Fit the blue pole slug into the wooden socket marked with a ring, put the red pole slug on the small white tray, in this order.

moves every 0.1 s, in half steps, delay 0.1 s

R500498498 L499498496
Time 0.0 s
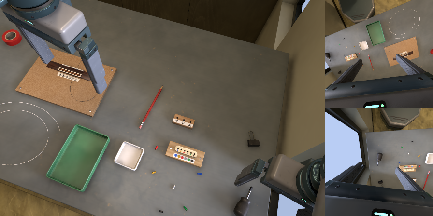C564 R563639266500600500414500551128e538600189 L459607323500600500414500551128e378538296

R500502498 L499502496
R500512498e501510504 L500512498e508516500
R499528496e501526504 L501528498e508532500
R499546496e501542504 L501544498e508548500
R501560498e499552502 L501558498e508558500
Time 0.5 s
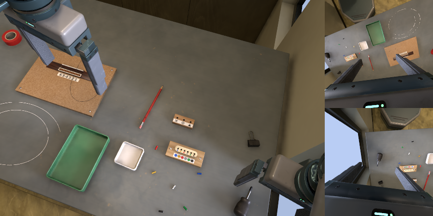C564 R563641266500600500414500551128e538602189 L459609323500600500414500551128e378540296

R501566498e499556502 L500564498e506564500
R500562498e499556502 L499562496e506564500
R500556498e501554504 L499558496e506560500
R500556498e501554504 L499556496e506560500
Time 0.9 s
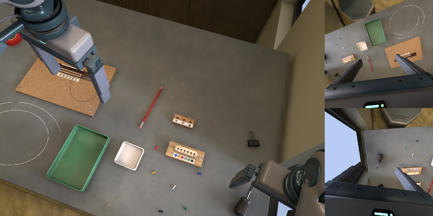C564 R563651266500600500414500551128e537611189 L459619323500600500414500551128e378549296

R499556496e501554504 L500556498e506560500
R499554496e501554504 L501554498e506560500
R500556498e501554504 L501556498e508560500
R500556498e501554504 L501556496e506560500
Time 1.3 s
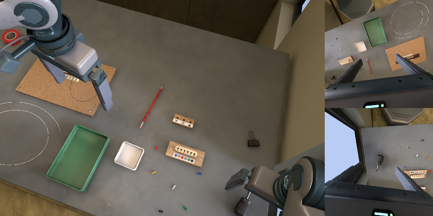C564 R563660266500600500414500551128e537620189 L459628323500600500414500551128e378559296

R501556498e501554504 L499554496e506560500
R501552498e501552506 L500550498e506558500
R500542498e502550508 L500540498e506552500
R500526498 L500524498e506538500
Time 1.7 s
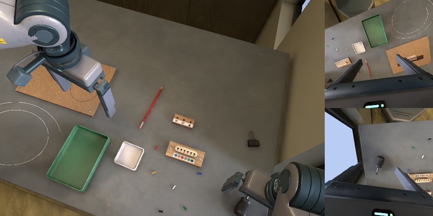C564 R563670266500600500414500551128e538632189 L459638322500600500414500551128e378570296

Le506522500
hold
hold
hold
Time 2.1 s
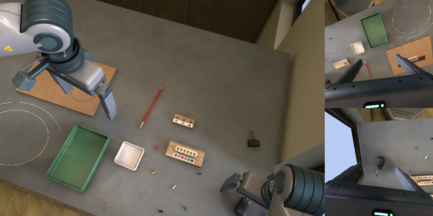C564 R563673266500600500414500551128e538634189 L459640323500600500414500551128e378572296

hold
L511504493496492501481
L521506486493482504463
L541512473483466506500
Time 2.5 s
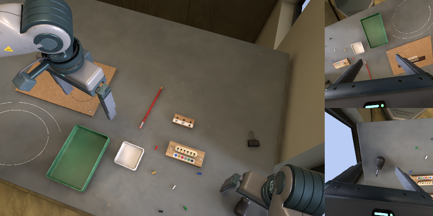C564 R563673266500600500414500551128e538634189 L460641322500600499413500549097e380573296

L559518465475450508482
L579526454465434509500
L594530446459422508481
L601534442454414505500
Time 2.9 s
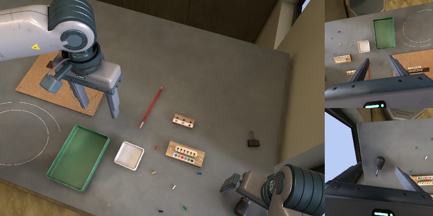C564 R563673266500600500414500551128e538634189 L469644317498599484403502523059e393576296

L602534440452412499487
L604534439453410493500
L602536440453410487500
L604536439456410480500
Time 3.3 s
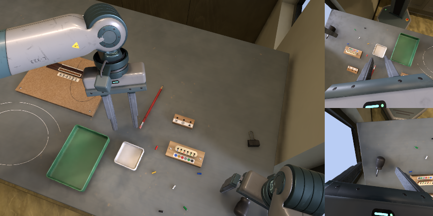C564 R563673266500600500414500551128e538634189 L484649309509593463402501481041e402583294

L604534439459410475500
L605534441461410468500
L605532441464410464497
L603534441470410460500
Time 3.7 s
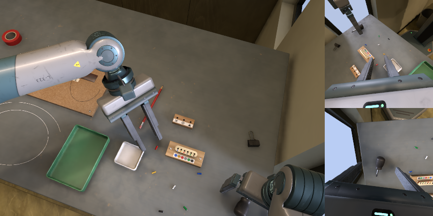C564 R563673266500600500414500551128e538634189 L501655300539580454423501436041e399595290

L601532444473412459500
L594532448480420460500e447592453
L585532454485432463500e470580454
L571532462490450469500e492566461
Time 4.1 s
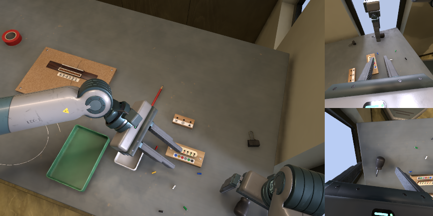C564 R563673266500600500414500551128e538634189 L517661291572563471462501408038e388611284

L557530471494468477500
R500498498 L539524482499482486500
L524518490
L513510493
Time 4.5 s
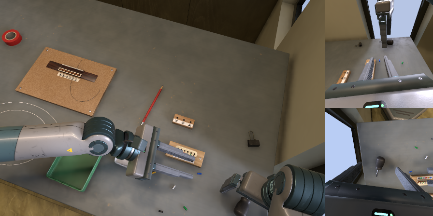C564 R563673266500600500414500551128e538634189 L527667287585551486484499401038e387620279

L505504497
hold
hold
hold
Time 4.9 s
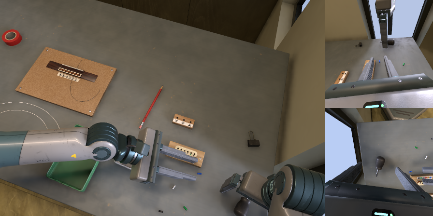C564 R563673266500600500414500551128e538634189 L529669287586550487485500401038e389622278

hold
hold
L499496496
L499496494
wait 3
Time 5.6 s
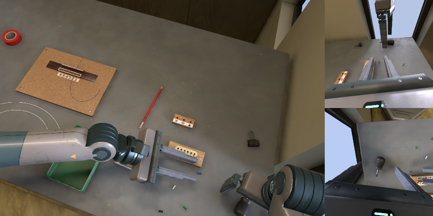C564 R563673266500600500414500551128e538634189 L529668286586550487485500401038e388622278

L500498498500500500474
L501500498
L503504497
L507508496
L507510496
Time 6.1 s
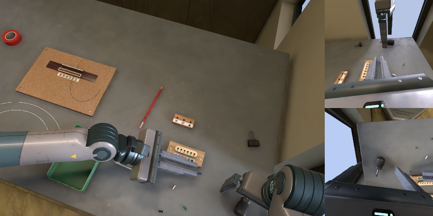C564 R563673266500600500414500551128e538634189 L529669286586550487485500401012e389622277

L509510494
L507510494
L509510494
L507510496
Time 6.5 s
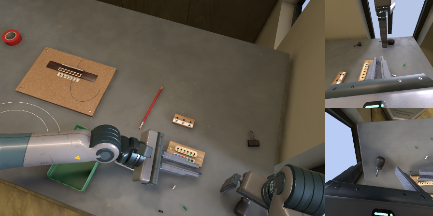C564 R563673266500600500414500551128e538634189 L530671286586550487485500401012e391623276

L507510496
L508510498
L507510496500500500500
L509510496
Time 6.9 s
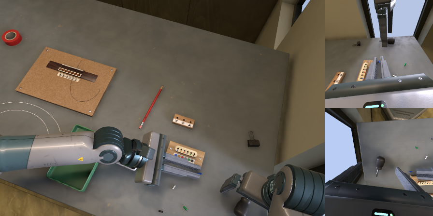C564 R563673266500600500414500551128e538634189 L532673285586550487485500401012e392624276

L509510496
L509510496
L507510496
L507508496
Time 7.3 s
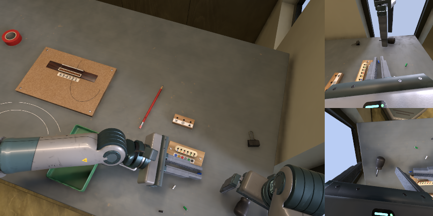C564 R563673266500600500414500551128e538634189 L533675285586550487485500401012e394625275

L505506497
L503504497
L501504498
L501504498
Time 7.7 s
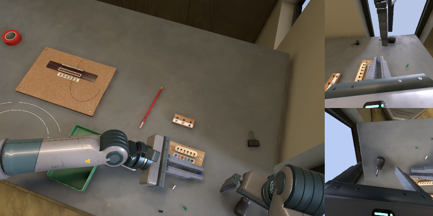C564 R563673266500600500414500551128e538634189 L534676285586550487485500401012e395626274

hold
L501502496
L501502496
L501502498
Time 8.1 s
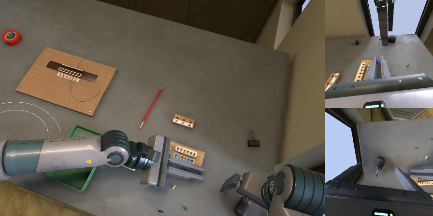C564 R563673266500600500414500551128e538634189 L535677285586550487485500401012e396626274

L501502498
L500498498
hold
hold
hold
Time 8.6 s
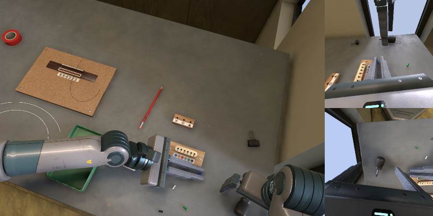C564 R563673266500600500414500551128e538634189 L535677285586550487485500401012e396626274

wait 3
L500498500
hold
L500498500500500500488
hold
hold
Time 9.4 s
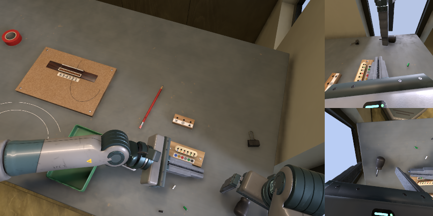C564 R563673266500600500414500551128e538634189 L535677285586550487485500401004e396626274

hold
L499494496501500504500
L497486497502500508507
L497476497501502514500
L494464500505506521500
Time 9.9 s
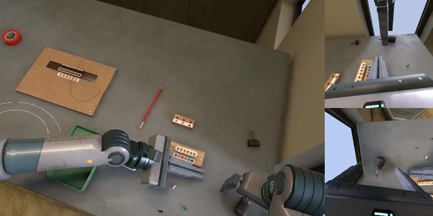C564 R563673266500600500414500551128e538634189 L535676285584553487485500401004e396624275

L486460503508516531500
L478456512512526540500
L468458522516538548500
L460462530519550551500
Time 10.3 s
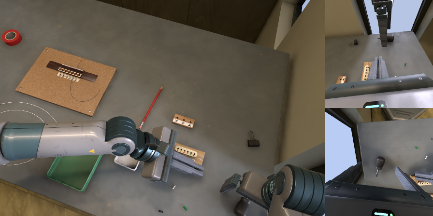C564 R563673266500600500414500551128e538634189 L533671286573566483476501403004e399616281

L454468540524562554500
L450474547528572553500
L453478553533576550500
L456480556536580547500
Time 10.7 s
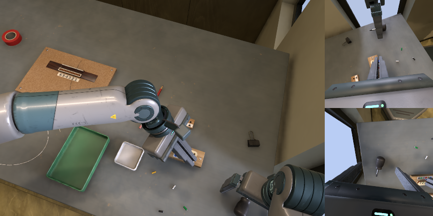C564 R563673266500600500414500551128e538634189 L526667293545586473445502416004e412600286

L463484559539580542500
L470488563544582536500
L477492565547582530500
L484494570547584523500
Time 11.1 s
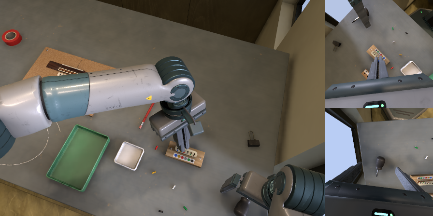C564 R563673265500600500414500551128e538634189 L520665304511598483412502453004e435585283

L493498572547586515500
L500502576546588509500
L509508576542586504500
L514512575539584501500
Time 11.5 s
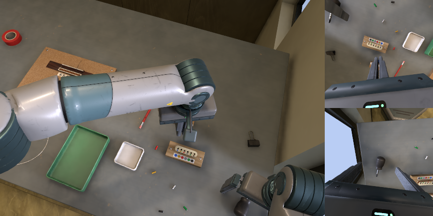C564 R563673265500600500414500551128e538634189 L520665316501600505400501499004e442581280

L519514569533574498500
L519516561526564496500
L516516548517548496500
L511516534512536497500
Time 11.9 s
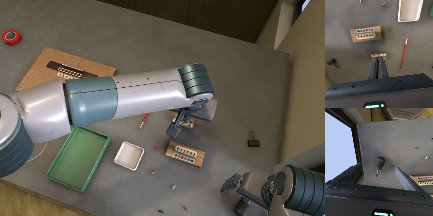C564 R563673265500600500414500551128e538634189 L523668325506598517406500533004e443581279

L507512519
L504510507
hold
hold
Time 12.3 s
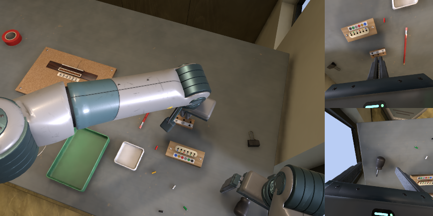C564 R563673265500600500414500551128e538634189 L525670329509598520410499544004e444583277

L498498499
hold
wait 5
L493496496
hold
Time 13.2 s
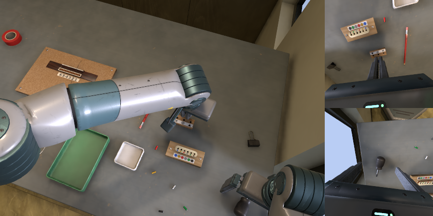C564 R563673265500600500414500551128e538634189 L525670329509597520410499544004e444583277

hold
hold
hold
L494502491498502500490
L492506485494502501500
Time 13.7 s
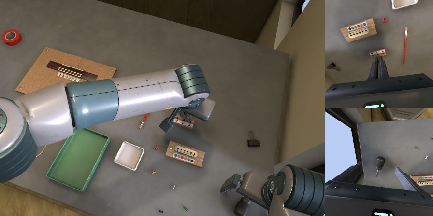C564 R563673265500600500414500551128e538634189 L524670329509597520410499544004e444583278

L489512480492502502500
L488512478490500502500
L489514482
L490512486
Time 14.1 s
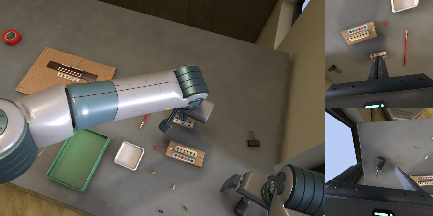C564 R563673265500600500414500551128e538634189 L523672326508598516411500545004e443585278

L494510491
L495508495
L495506497
L497504497
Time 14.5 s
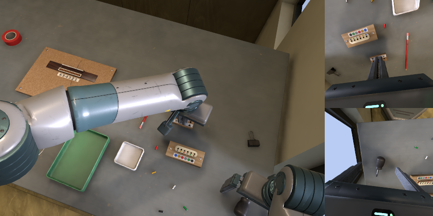C564 R563673265500600500414500551128e538634189 L523674325508599515411501545004e443586277

L498502499
hold
L498500500
L498500500
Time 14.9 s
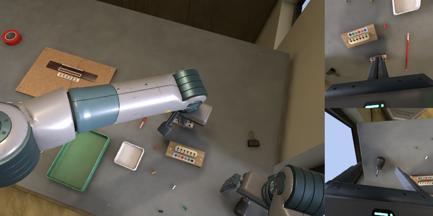C564 R563673265500600500414500551128e538634189 L523675326508599515411501545004e444586277

L498502499
L495502497
hold
hold
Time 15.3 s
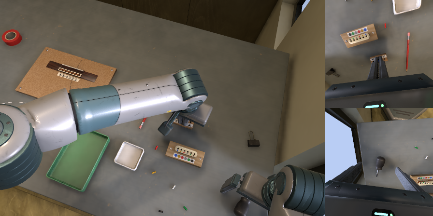C564 R563673265500600500414500551128e538634189 L523675326508599515411501545004e444586276

hold
L495498497499500502506
L497498495
hold
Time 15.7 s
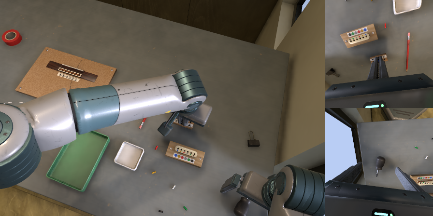C564 R563673265500600500414500551128e538634189 L523676326508599515411501545004e445586276

L496498493498500500500
L496498493496500501500
L494498493
L494498493
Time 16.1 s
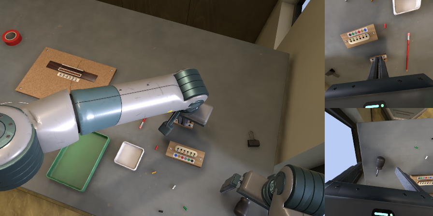C564 R563673266500600500414500551128e538634189 L523676325507599514411500545004e445586276

L495498495499500502506
L497498495
hold
L497498495500500500500
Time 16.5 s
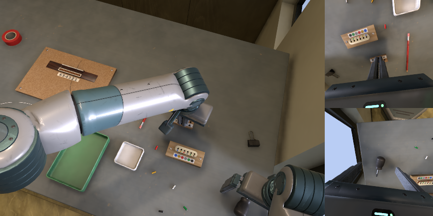C564 R563673265500600500414500551128e538634189 L523676325506599513411500545004e447587275

hold
hold
hold
L497498497500500500511
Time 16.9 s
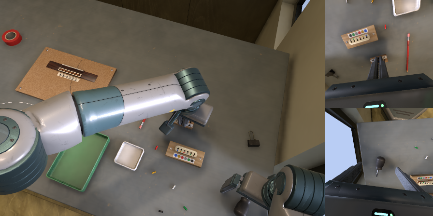C564 R563673265500600500414500551128e538634189 L523676325506599513411500545004e447587275

hold
hold
hold
hold
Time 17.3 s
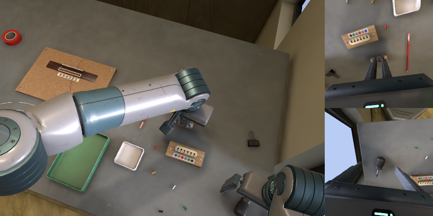C564 R563673265500600500414500551128e538634189 L523676325506599512411500545015e447587274

hold
L495492497
L496486499
L494484500501500498500
L492484500503500497500
